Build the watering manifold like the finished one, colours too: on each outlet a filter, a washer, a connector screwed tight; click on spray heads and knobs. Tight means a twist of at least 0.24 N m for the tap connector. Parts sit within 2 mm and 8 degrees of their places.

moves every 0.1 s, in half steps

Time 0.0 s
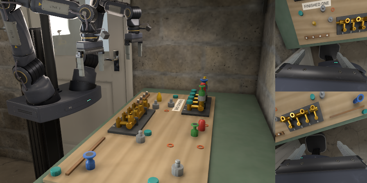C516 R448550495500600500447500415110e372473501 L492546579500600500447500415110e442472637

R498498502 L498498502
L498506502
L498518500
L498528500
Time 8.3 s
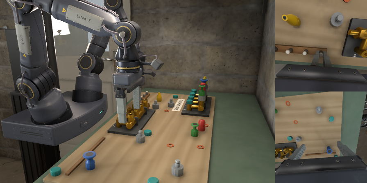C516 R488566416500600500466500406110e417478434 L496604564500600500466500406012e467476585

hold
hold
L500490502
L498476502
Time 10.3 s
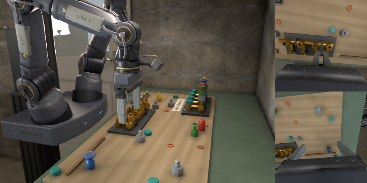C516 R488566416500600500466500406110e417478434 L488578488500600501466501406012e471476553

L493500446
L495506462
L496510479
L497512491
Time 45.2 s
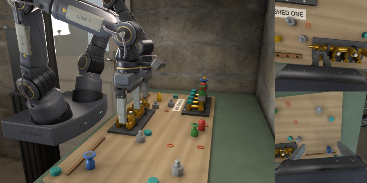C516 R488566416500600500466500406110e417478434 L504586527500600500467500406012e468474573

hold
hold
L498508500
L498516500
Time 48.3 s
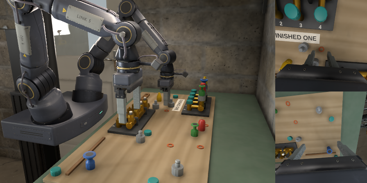C516 R488566416500600500466500406110e417478434 L532600536500600500466500406042e487485569

hold
hold
hold
L498512500
L496524499
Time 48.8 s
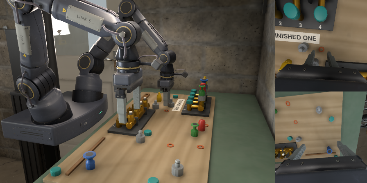C516 R488566416500600500466500406110e417478434 L531601536500600500466500406042e488486568

L496536499
L498538500
L498528502
L500514502
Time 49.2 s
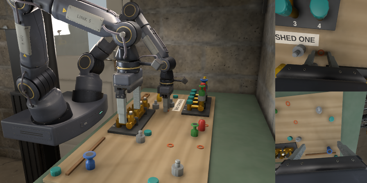C516 R488566416500600500466500406110e417478434 L531608536500600500466500406042e491489566

hold
hold
L498498500498498498479
hold
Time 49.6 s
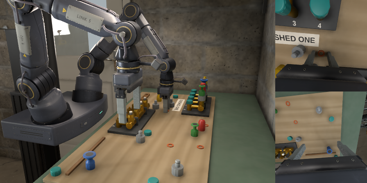C516 R488566416500600500466500406110e417478434 L531609536500600500466500406042e492489566

L498498500500500500500
hold
hold
hold
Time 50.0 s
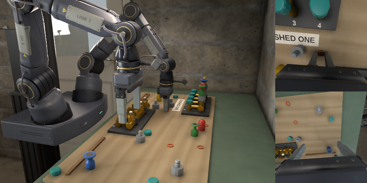C516 R488566416500600500466500406110e417478434 L531609536500600500466500406024e492489566

L498496502
L496486499
L491474494
L473458481
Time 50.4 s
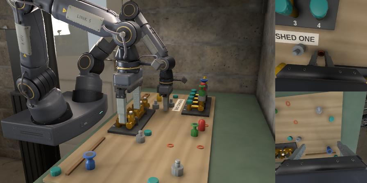C516 R488566416500600500466500406110e417478434 L530606535500600500466500406024e490487566

L453444469
L439438457
L433440453
L430442451
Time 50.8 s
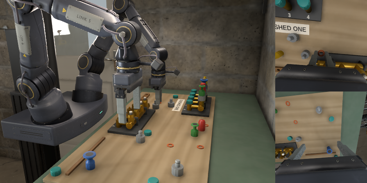C516 R488566416500600500466500406110e417478434 L519594527501600500466500406024e479480566

L430448451
L435456454
L442464459
L451474467
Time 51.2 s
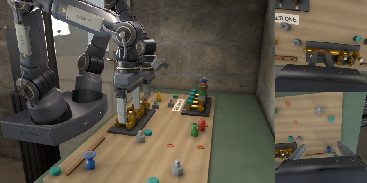C516 R488566416500600500466500406110e417478434 L505584517500600500466500406024e470475566

L458482472
L471496481
L484508489
L492512497
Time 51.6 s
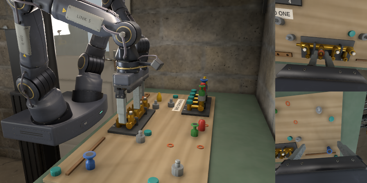C516 R488566416500600500466500406110e417478434 L498583512500600500466500406024e468474564

L496510499
L498506502
L500504502
hold
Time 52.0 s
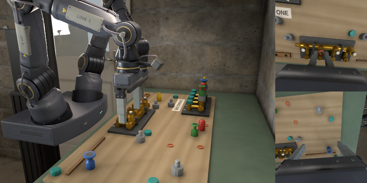C516 R488566416500600500466500406110e417478434 L498585512500600500466500406024e469474563

hold
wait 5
L497506504
L497514506
L497520504
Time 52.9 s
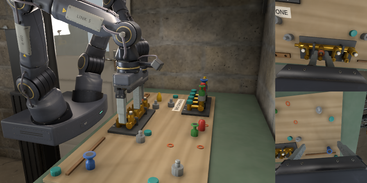C516 R488566416500600500466500406110e417478434 L498586512500600500466500406024e470475563

L498522502
L498518502
L498510500
hold
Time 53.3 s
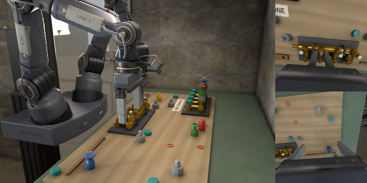C516 R488566416500600500466500406110e417478434 L498590512500600500466500406024e471476561

hold
L500498502
hold
L500498502500500500513
hold
L498500502
hold
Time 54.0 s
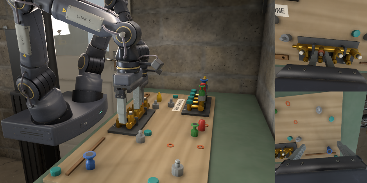C516 R488566416500600500466500406110e417478434 L498590512500600500466500406026e472476561

hold
hold
L500496502
L500486500
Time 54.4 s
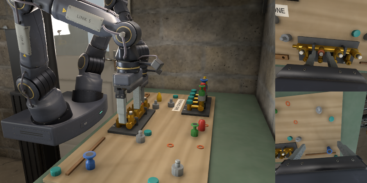C516 R488566416500600500466500406110e417478434 L498590512500600500466500406037e471476561

L509476497500496500504
L537478488500488500500
L569488478500478500500
L590498471500472500500
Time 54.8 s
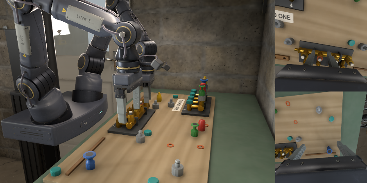C516 R488566416500600500466500406110e417478434 L508586508500600500477500403041e473477559

L595504468500470500500
L595508468500470498500e552538460
L595510468498470498500
L597512469498470500500
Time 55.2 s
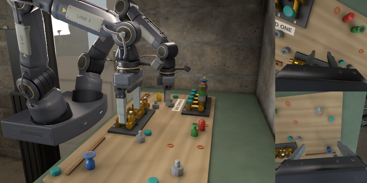C516 R488566416500600500466500406110e417478434 L530588501500600500500500400041e484485551

L597514469500470500500
L595516468500470498500
L593516470498470498500
L586516471498472498500
